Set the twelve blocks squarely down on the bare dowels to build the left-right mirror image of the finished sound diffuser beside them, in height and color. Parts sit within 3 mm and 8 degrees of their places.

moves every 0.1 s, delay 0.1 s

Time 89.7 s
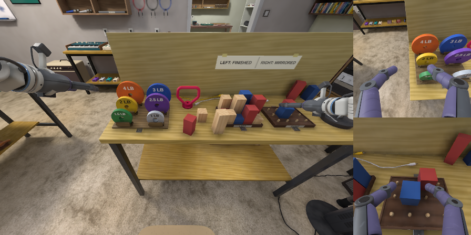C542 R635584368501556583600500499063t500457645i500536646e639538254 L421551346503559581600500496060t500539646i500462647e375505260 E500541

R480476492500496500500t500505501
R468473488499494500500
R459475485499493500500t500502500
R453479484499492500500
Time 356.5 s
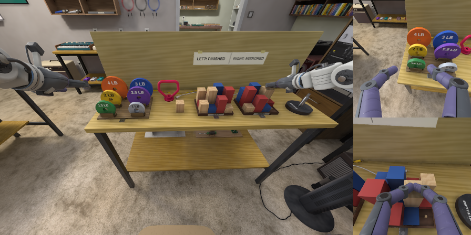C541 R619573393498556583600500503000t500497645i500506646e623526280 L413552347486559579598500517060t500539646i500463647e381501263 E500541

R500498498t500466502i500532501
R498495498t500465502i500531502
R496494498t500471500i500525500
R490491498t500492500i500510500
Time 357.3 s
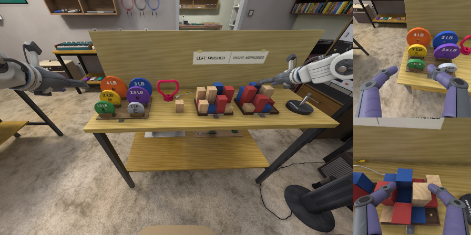C542 R610569391498559581600500502063t500460646i500540646e620522279 L413551346486559579598500518060t500539646i500463647e379500261 E500541

R445498496i500499500
R446499495501499500500
R446500495
R446499495
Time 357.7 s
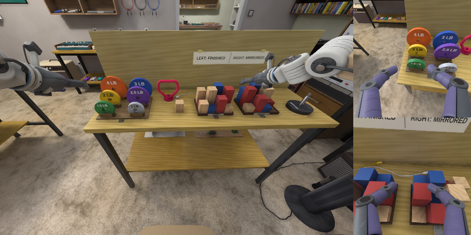C542 R590568390498558582600500502061t500461646i500539647e614520283 L413551346486559579598500518060t500539646i500463647e379500261 E500541

R445500495
R445499496501500500500
R446499496e462496516
R445499495e457495515
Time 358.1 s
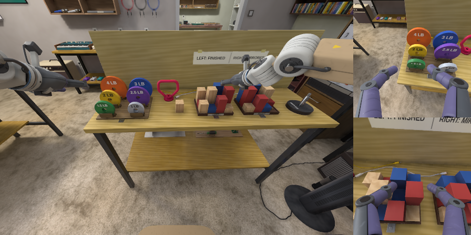C542 R564569389498557582600500503061t500461646i500539647e602518290 L413551346486559579598500518060t500539646i500463647e380500261 E500541

R446499495501500500500
R447499495
R448500495
R446500495501499500500
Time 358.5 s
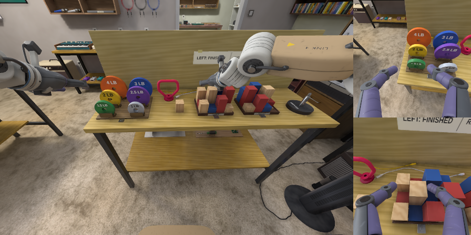C542 R540568387498556583600500503061t500461646i500539647e584516296 L413551346486559579598500518060t500539646i500463647e380500261 E500541

R448501496
R452508496
R454517495501500500500
R466526496
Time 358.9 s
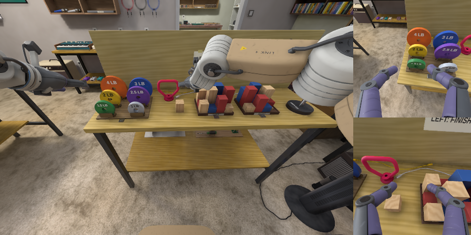C542 R517571386497556583600499504061t500461646i500539647e563519298 L413551346486559579598500518060t500539646i500463647e380500261 E500541

R478533497
R490529498
R496521498
R500510499
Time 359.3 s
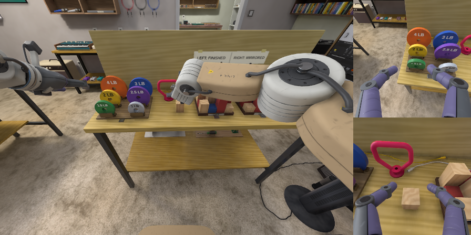C542 R505583385498555583600499504061t500461646i500539647e552528298 L413551346486559579598500518060t500539646i500463647e380500261 E500541

hold
R501499498
hold
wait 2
R503498499
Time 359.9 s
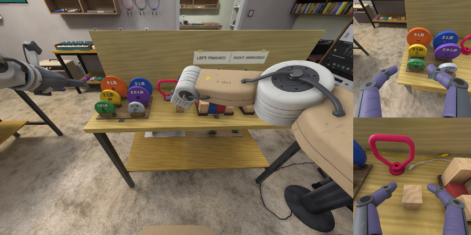C542 R505586385497555584600499504061t500461646i500539647e551530298 L413551346486559579598500517060t500539646i500463647e380500261 E500541

R504498499
hold
hold
hold
R500507495500500501500
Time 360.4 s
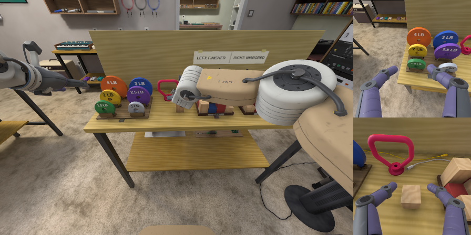C542 R506586385497555584600499504061t500461646i500539647e552529298 L413551346486559579598500517060t500539646i500463647e380500261 E500541

R499515492
R500519494
R501517497
R501510499
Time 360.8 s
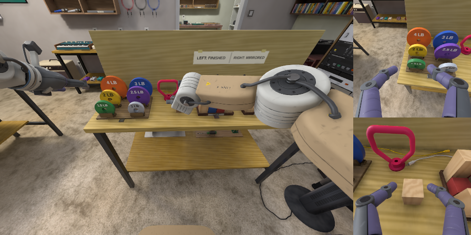C542 R505592384497555584600500504061t500461646i500539647e552532299 L413551346486559579598500517060t500539646i500463647e380500261 E500541

hold
R501499498
hold
Rt500506500i500494500
Rt500512500i500488500
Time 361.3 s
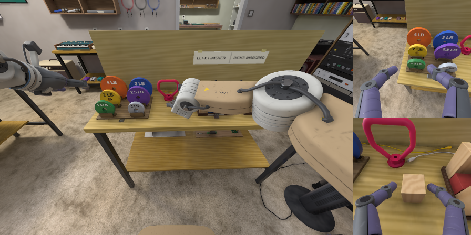C542 R505595384497555584600500504061t500461646i500539647e552534299 L413551346486559579598500517060t500539646i500463647e380500261 E500541

Rt500512500i500488500
Rt500501500i500498500
Rt500504499i500493498
Rt500507498i500489497
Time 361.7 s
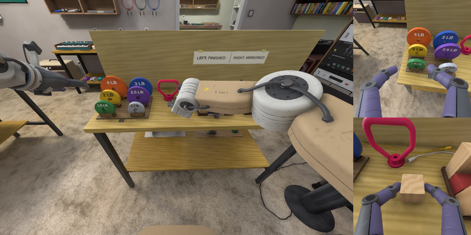C542 R505595384497555584600500504041t500471646i500529647e552534299 L413551346486559579598500517060t500539646i500463647e380500261 E500541

Rt500510498i500486497
hold
Rt500509498
hold
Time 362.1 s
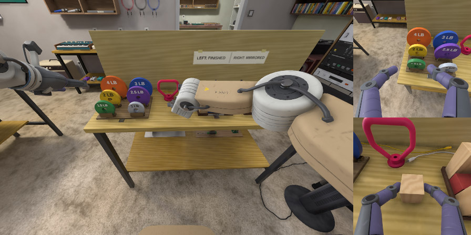C542 R505595384497555584600500504038t500473646i500527646e552534299 L413551346486559579598500517060t500539646i500463647e380500261 E500541

hold
R502489498i500487497
R502479498
R501467499
R502457499
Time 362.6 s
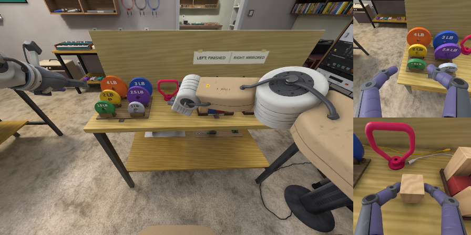C542 R505591383497555584600500504037t500473646i500527646e552532298 L413551346486559579598500517060t500539646i500463647e380500261 E500541

R505451498
R511450498
R522456498
R534462499
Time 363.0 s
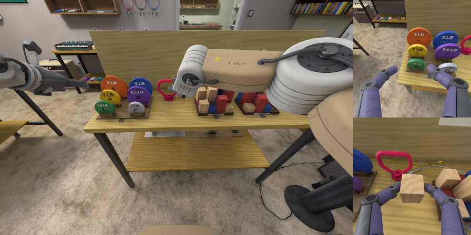C542 R507571383497555584600500504037t500473646i500527646e555520297 L413551346486559579598500517060t500539646i500463647e380500261 E500541

R543474498
R550486498
R552494498
R552497498
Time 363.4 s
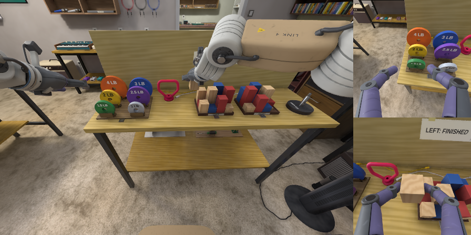C542 R525560383497555584600500504037t500473646i500527646e572512295 L413551346486559579598500517060t500539646i500463647e380500261 E500541

R553498498
R553499498
R552499498
R553498497500501501500
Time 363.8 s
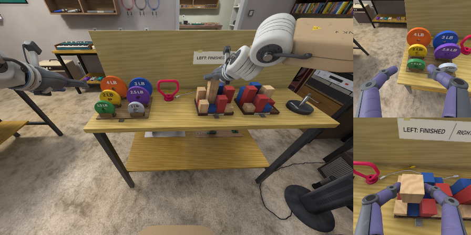C542 R547559383497555584600500504037t500473646i500527646e593512292 L413551346486559579598500517060t500539646i500463647e380500261 E500541

R553498497
R553499498
R552499498
R552498498
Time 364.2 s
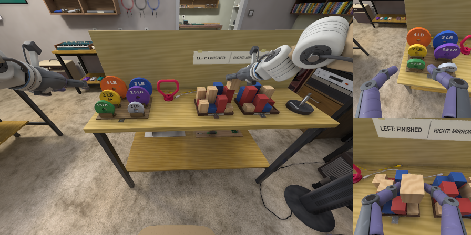C542 R570560382497555584600501503037t500473646i500527646e610515284 L413551346486559579598500517060t500539646i500463647e379500261 E500541

R550498498e524506481
R551498498
R552498498
R552498497
